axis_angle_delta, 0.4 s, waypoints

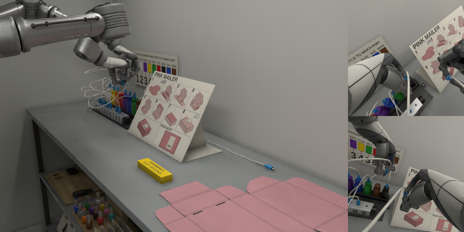R 668 131 1075, 29 20 -94, 94 -22 25, 0, tips 18 40 122, 19 63 123, 7 49 67, -11 47 60. L 743 218 1085, -13 -20 -97, -94 34 6, 0, tips 18 -40 121, 19 -63 123, 7 -49 67, -11 -47 60. Base. Camera 26 -1246 1361, 53 80 -28, 83 -55 -1

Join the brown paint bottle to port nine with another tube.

right position: 4.5 12.1 -4.7; rotation: 0.94 0.32 0.05 12.6; thumb: 0.1 1.4 -0.6; index: 0.2 -1.3 -0.7; middle: 0.0 -0.1 0.1; ring: 0.0 0.0 0.0
left position: 6.3 3.5 -3.0; rotation: -0.96 0.19 -0.21 11.3; thumb: 0.2 -1.5 -0.6; index: 0.3 1.4 -0.7; middle: 0.0 0.0 0.0; ring: 0.0 0.0 0.0
base: 0.0 0.0 0.0
